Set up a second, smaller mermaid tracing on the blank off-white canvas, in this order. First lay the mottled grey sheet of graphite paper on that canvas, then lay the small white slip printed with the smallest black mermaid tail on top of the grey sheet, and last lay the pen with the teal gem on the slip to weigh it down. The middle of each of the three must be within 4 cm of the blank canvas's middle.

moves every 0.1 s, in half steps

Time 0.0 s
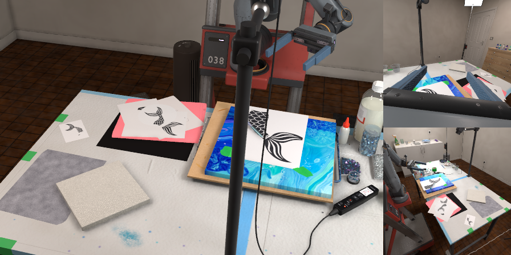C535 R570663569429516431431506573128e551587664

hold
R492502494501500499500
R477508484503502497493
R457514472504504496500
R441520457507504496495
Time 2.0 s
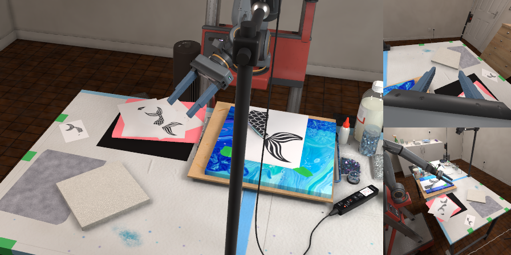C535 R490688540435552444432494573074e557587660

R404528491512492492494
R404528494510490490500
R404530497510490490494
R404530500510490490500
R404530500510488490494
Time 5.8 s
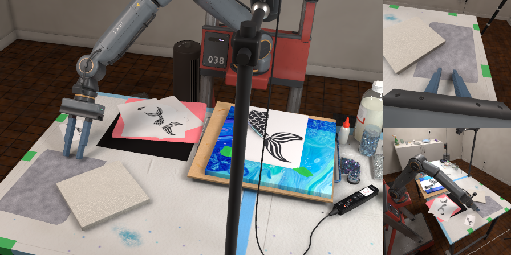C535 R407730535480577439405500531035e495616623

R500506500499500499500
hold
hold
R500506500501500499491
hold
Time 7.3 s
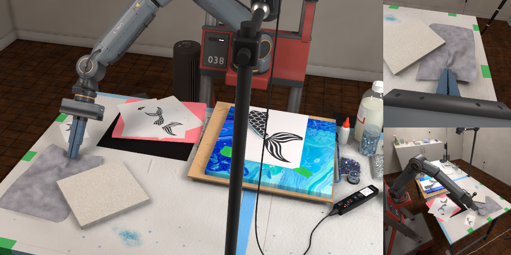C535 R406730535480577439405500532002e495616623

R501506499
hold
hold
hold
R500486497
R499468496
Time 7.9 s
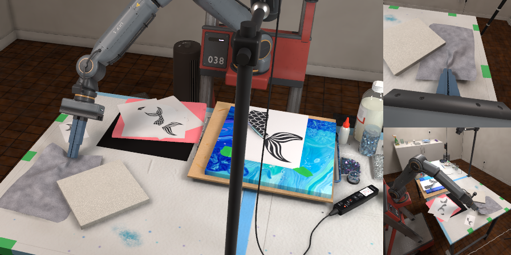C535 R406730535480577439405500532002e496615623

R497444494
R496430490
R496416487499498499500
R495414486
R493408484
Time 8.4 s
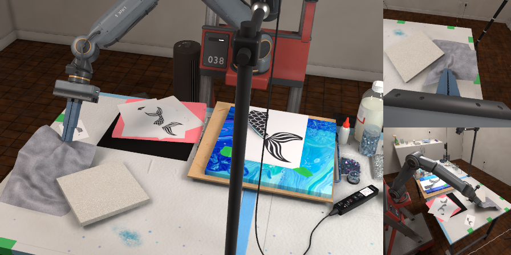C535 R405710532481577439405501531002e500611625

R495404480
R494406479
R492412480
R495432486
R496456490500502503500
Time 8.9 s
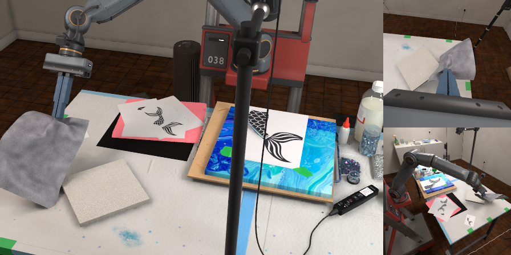C535 R404686527481577439405501531002e504608626

R497480494
R499494499500500500500
R500500500
hold
hold
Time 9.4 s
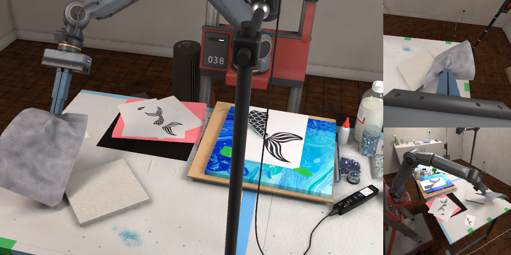C535 R403683526480577439405500531002e504608626

hold
hold
hold
hold
R507498493493502501500
R513496485486506502500
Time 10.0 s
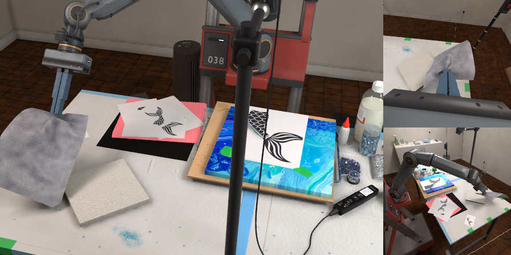C535 R404683526479575438405500532002e505607626

R523492475480512505500
R531492469476516506500
R537490466476522509500
R538490465477526511500
R541490465481528512500
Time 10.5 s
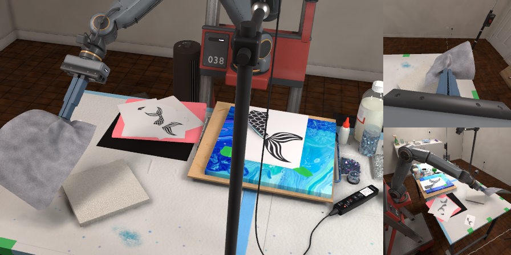C535 R412681517463559428412502547002e516601628

R541494467487532512500
R542494466494534508500
R545496466500534506500
R541496470501530504500
R533498477504526499500
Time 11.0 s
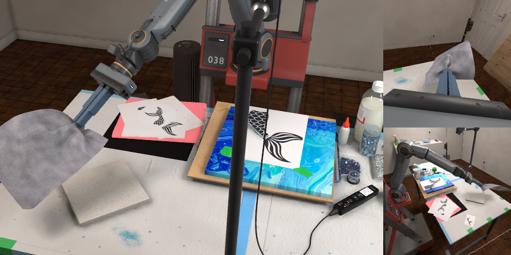C535 R424679508438551440430499571002e528598624

R529502481507522496500
R533502480510522493500
R540504476510526488500
R550508475513528482500
R553516478514526476500
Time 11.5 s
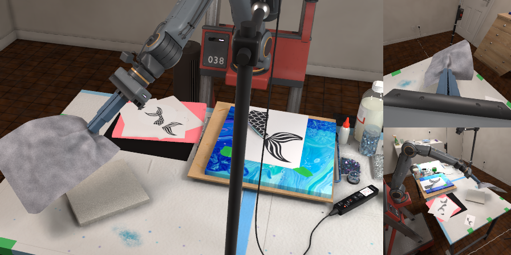C535 R434680502432562461448498586002e532600616

R557528485512522475500
R558542495511516473500
R554552507509512478500
R542562521505506487500
R533566529500502494500
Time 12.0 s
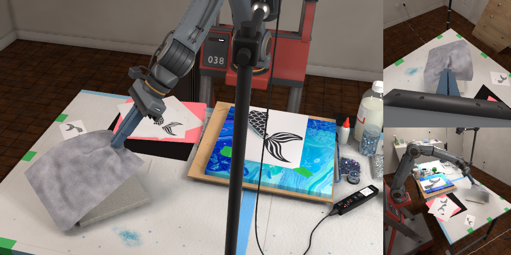C535 R448691501441577476460499592002e533603609

R527566532
R524566529
R523562528
R520558528
R520558528
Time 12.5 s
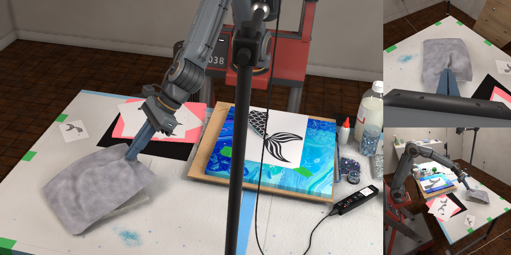C535 R455710510442578475460500592002e535602610

R519552523
R516542518
R511528512501500499500
R504512504
R501502501
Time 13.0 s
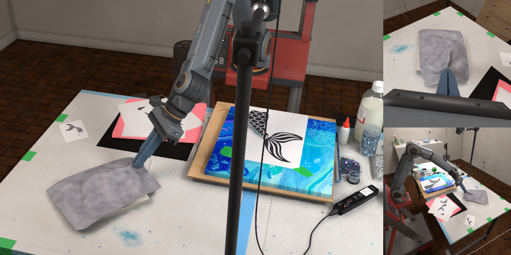C535 R459720514442578476460499592002e535603609

hold
hold
hold
R496510501
R494518503
R494522503
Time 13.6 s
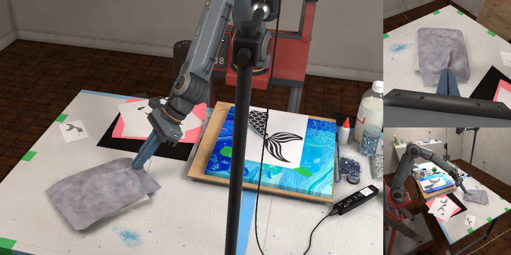C535 R458722514443578476460499592002e534604609

R494516503
R496510501
R499504501500500500540
R500502500500500500540
R500500500500500500540
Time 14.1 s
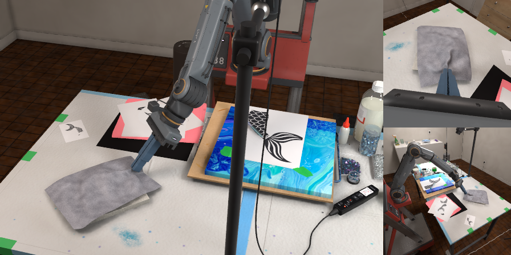C535 R458724515443578476460500592002e533604608

R500500500500500500540
R500500500500500500540
R500500500500500500534
hold
hold
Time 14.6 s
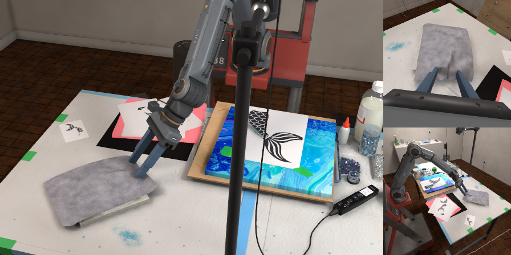C535 R458724515443578476461500592060e533604608

hold
hold
R504482502
R510464507500500500509
R511442517
R503432530501500499519
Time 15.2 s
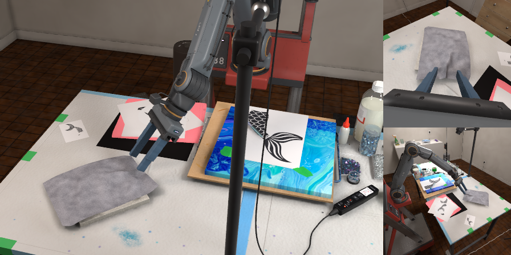C535 R459717517443578475460500592063e536601612

R480440549503498494500
R454462562503498492508
R438482569503500492500
R431498570503500494508
R427506568502500496500
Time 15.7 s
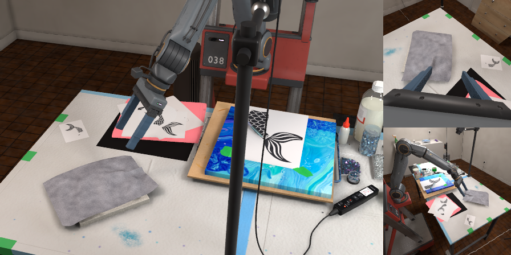C535 R447708533448582477459500591096e534596625

R428504567500500497507
R427504568
R425504570500500500508
R427504568
R427504568499500501508
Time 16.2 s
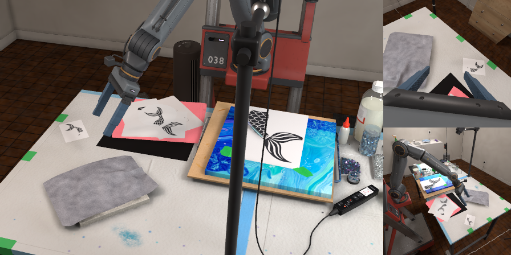C535 R427710552449583476459501591111e528596631

R427504568
R427504568498500504507
R430504563500502506500
R437502559500502506500
R452502545
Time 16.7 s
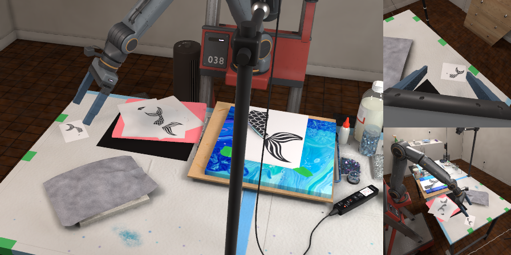C535 R408711570447581475459501591126e520597636

R468500530500500503500
R483500514500500503500
hold
hold
hold
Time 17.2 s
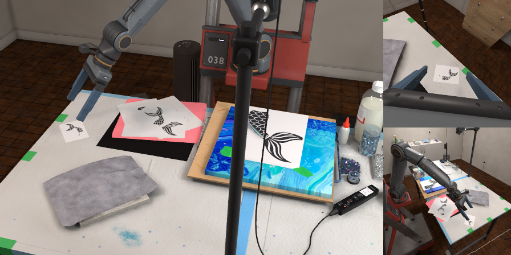C535 R404711574446580475459501591126e518597637

R497506500
R493518498
R487534498
R480542496501502501500
R477540496
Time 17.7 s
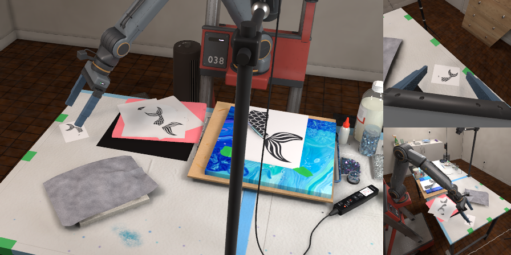C535 R401717574445580476459500591126e514600635

R478532494
R480520496
R486514497
R490508498
R496502498
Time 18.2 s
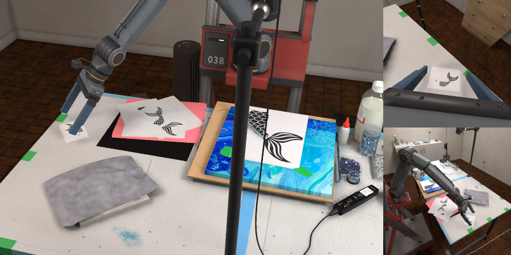C535 R396723573445580476460500591126e508604632

R500498500
R500502500
R500504500
R500502500
R500502500
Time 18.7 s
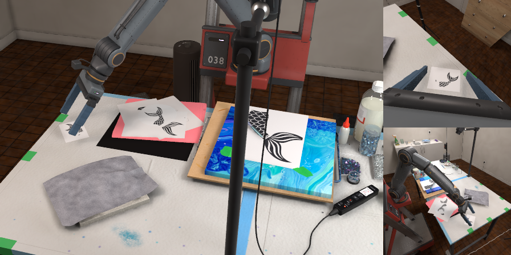C535 R396724573445580476460500591126e508604632

R500504500
hold
hold
hold
R500502500
R500504500
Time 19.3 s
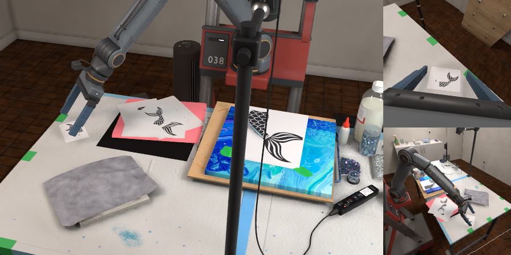C535 R396724573445580476460500591126e508604632

R500504500
R500504500
hold
R500504500
hold
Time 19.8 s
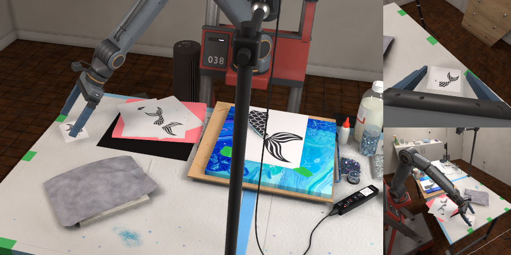C535 R396726573445580476460500591126e507604631

hold
hold
R500502500
R501504501
hold
R500502500
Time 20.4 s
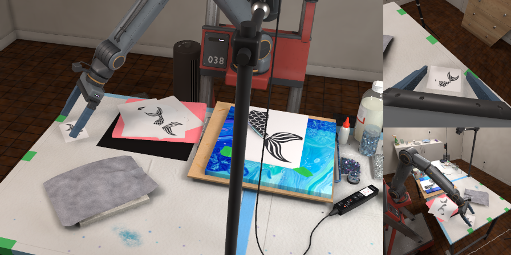C535 R396726573445580476460500591126e507604631

R500504500
R500504500
R500502500
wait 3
R500502500
R500504500
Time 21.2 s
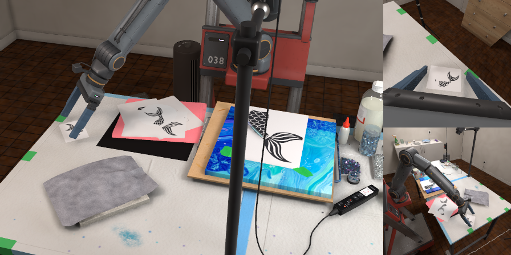C535 R396727573445580476460500591126e507605631

R500504500
R500502500
R500504500
hold
hold
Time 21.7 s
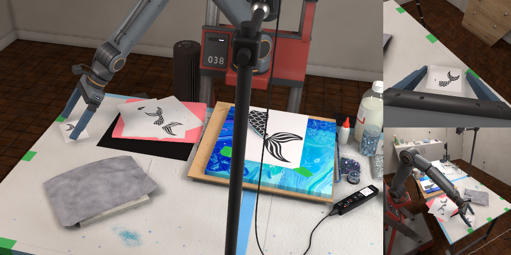C535 R396728573445580476460500591126e506605631

hold
R501502499
hold
R500504500
hold
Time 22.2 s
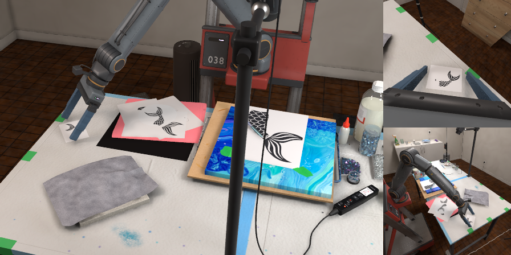C535 R396729573445580476460500591126e506605630

R500504500
hold
R500502500
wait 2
R500502500
R500506500
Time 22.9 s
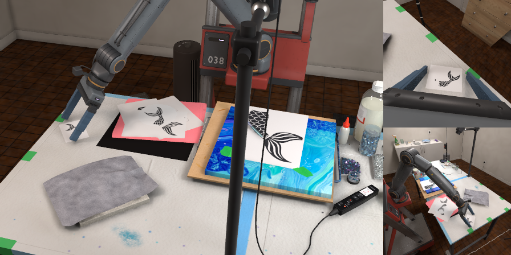C535 R396730573445580476460500591126e505606630

R500506500
R501504501
hold
R500504500
hold
